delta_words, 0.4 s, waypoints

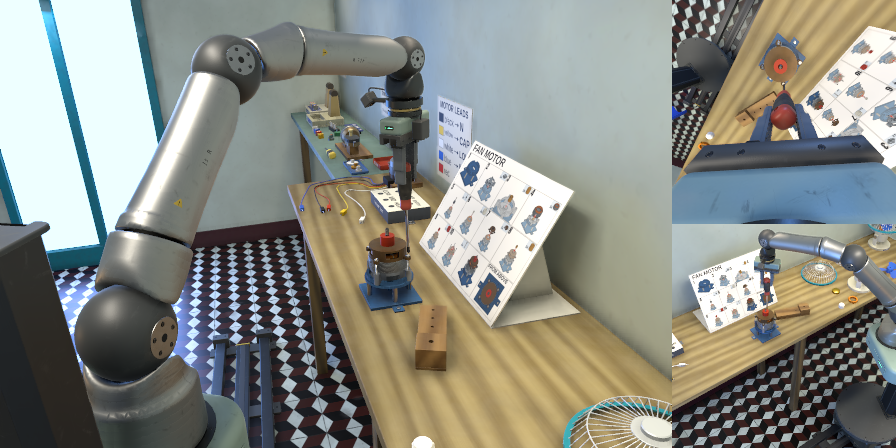R 117 329 1040, 0 100 0, 60 0 80, 31. Base. Camera 610, -2 38 93, 100 7 0

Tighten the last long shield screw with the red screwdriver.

R near 2 ccw 47 close 10 B500500500
